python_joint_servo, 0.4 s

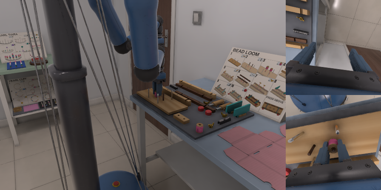R joints -49 10 86 0 -96 49, 355 100 54, 0 0 -100, 0 100 0, 26. L joints 18 21 94 0 -115 -18, 528 359 186, 0 0 -100, 0 100 0, 94. Torso joints 747. Base. Camera -270 -829 515, 46 80 -39, 86 -51 -2
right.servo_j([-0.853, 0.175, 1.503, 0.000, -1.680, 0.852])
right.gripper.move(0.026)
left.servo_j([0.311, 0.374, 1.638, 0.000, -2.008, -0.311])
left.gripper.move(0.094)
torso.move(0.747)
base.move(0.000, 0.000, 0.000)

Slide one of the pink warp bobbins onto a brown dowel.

right.servo_j([-0.854, 0.175, 1.538, 0.000, -1.714, 0.852])
right.gripper.move(0.042)
left.servo_j([0.311, 0.373, 1.639, 0.000, -2.009, -0.311])
